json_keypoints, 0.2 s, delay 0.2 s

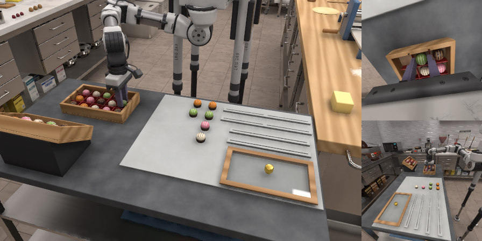R 658 -155 47, -1 -1 -100, 100 9 -1, 28. Base. Camera 1403 371 603, -75 -30 -59, -37 93 0
{"arm": {"points": [659.0, -154.2, 166.7, 633.7, -157.4, 47.0, 681.7, -153.1, 46.5]}, "base": [0.0, 0.0, 0.000]}

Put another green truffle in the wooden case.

{"arm": {"points": [658.4, -155.2, 162.5, 626.0, -159.0, 42.8, 689.0, -153.4, 42.3]}, "base": [-0.2, -0.2, 0.000]}
